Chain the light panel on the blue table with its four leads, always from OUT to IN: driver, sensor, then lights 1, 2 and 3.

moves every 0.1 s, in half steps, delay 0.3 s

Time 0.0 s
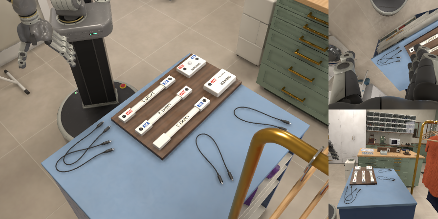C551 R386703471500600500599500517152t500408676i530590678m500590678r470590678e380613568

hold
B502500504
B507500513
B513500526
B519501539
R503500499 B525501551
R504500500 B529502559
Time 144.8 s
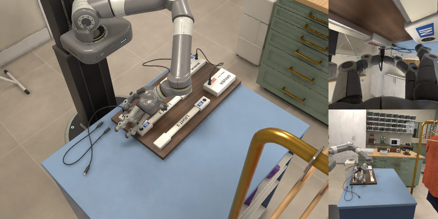C551 R450765458418558497505503400003t500483660i530593677m500510662r470593677e505694553

Rt500522484m500466473
Rt500523483m500465471
Rt500518488m500472480
R498500499t500506496m500489494
R500498500t500499500m500501500
Rt500498500m500502500
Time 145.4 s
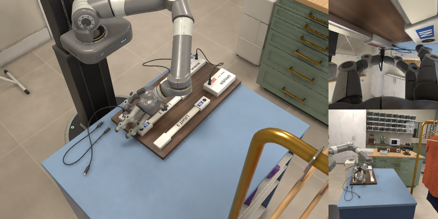C551 R450765458418558497505503400003t500484659i530594676m500510662r470594676e505694553

Rt500496500m500504500
Rt500495500m500505500
Rt500489499i500514493m500513499r500514493
Rt500493499i500520489r500520489
R498500499t500496499m500508499
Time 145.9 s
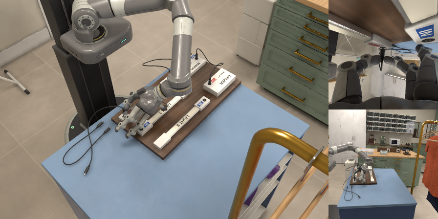C551 R450765458418558497505503400005t500483659i530594676m500511662r470594676e505694553

R494500499i500515490m500503499r500515490
R489500500i500512491r500511492
R487498501i500509493r500510493
R487498501i500505495
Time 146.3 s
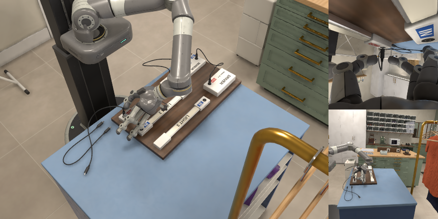C551 R450765458418558497505503400026t500474658i530611667m500523661r470611667e505694553

R491500501
Rr500501499
hold
Ri500501500
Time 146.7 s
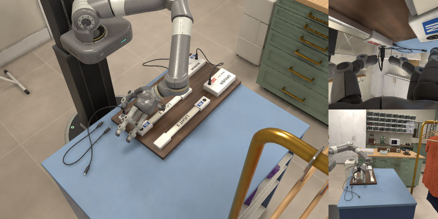C551 R447765458418558497505503400027t500474658i530623659m500524660r470623658e505693553

Rt500505500i500501500m500496500
R503500499m500495500
Rt500505500m500495500
R501500498t500504500m500495500
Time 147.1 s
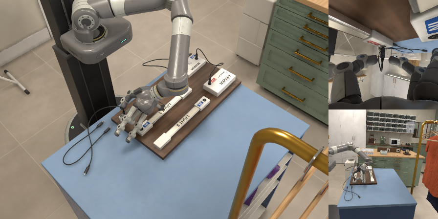C551 R447765458418558497505503400026t500474658i530625656m500524660r470623658e505693553

Rm500495500
Rt500503500m500495500
R500502500t500504500m500495500
Rt500504499m500495500
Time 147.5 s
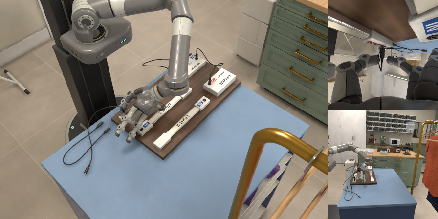C551 R447765458418558497505503400015t500479658i530625657m500518660r470623658e505693553

Rt500499499m500495500
R500500500t500500499m500499499
Rt500508495i500498502m500488492r500499501
Rt500516491i500494505m500478484r500496503
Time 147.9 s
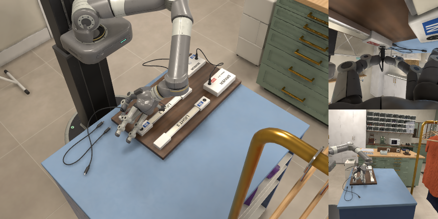C551 R447765458418558497505503400007t500482659i530625657m500512661r470623658e505693553

Rt500521487i500491508m500471478r500492507
Ri500492507m500472479r500492506
Ri500492506m500472479r500492506
Rt500518489i500492506r500492506
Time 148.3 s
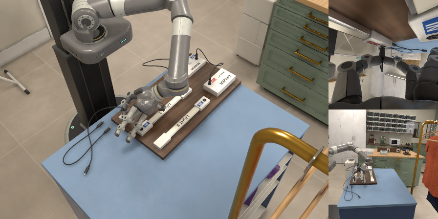C551 R447765458418558497505503400001t500485656i530621660m500509658r470620661e505693553

Ri500494504m500472480r500492505
Rr500492505
R501504498
R498508499t500519489i500502499m500471479r500494503
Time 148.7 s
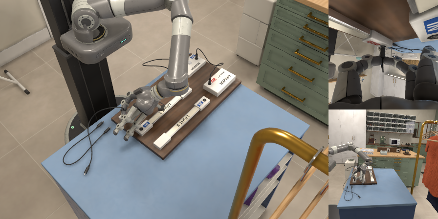C551 R447765458418558498505503400000t500486656i530609669m500508658r470611668e505693553

R498510499
R501512498r500495503
R501514498r500495502
R501516498
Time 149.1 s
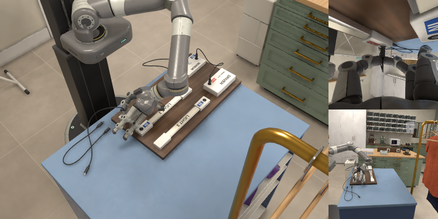C551 R447765458418558497505503400000t500486656i530604673m500508658r470604672e505693553

R501516498
R501518498r500497501
hold
R503518497
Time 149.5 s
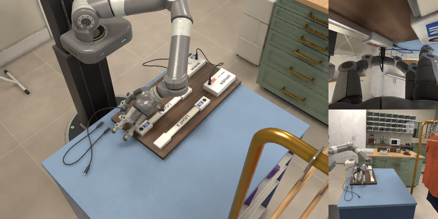C551 R446766458418558497505503400000t500486656i530607671m500508658r470597675e505694553

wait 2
R501510498t500517490i500503498m500474482r500503499
R500502500t500507496i500505496m500488492r500514493
R498500499t500495501i500513490m500506500r500519489
R498500499t500491502m500512502r500521487
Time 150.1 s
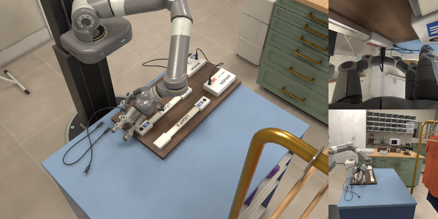C551 R446766458419558497506503400000t500486656i530607671m500508658r470595676e505694553

Rt500490502i500512490m500514502r500518487
Ri500508494m500510502r500512491
Rt500497501m500504501
R501498498m500499500
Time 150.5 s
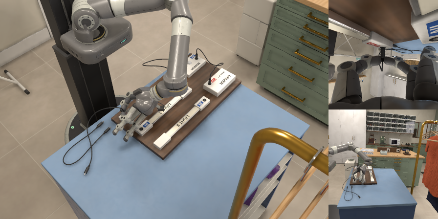C551 R446766458419558497505503400007t500482657i530613667m500513658r470613666e505693553

R507494499t500501500i500505496m500499500
R513488501i500505496
R520476500500498500500i500505496
R524462495501496498500i500503497e496480509
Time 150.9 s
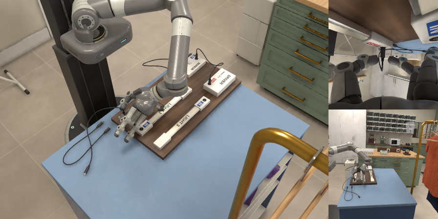C551 R446766458418558497505503400023t500476658i530619662m500522660r470624658e505693553

R521442487500490496500e493468517
R512422477498482495500
R497408466497474492500i500501499
R483404453498468488500
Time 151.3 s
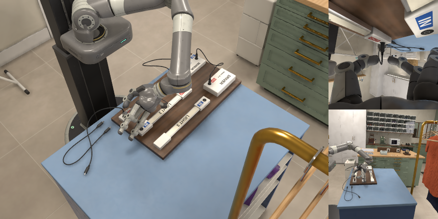C551 R450760458419558496507503400021t500477658i530623658m500521660r470624657e504690554

R471416440499464487500
R462436427497462486500
R457460412499460487500e467430471
R451480401499460487500e462428447
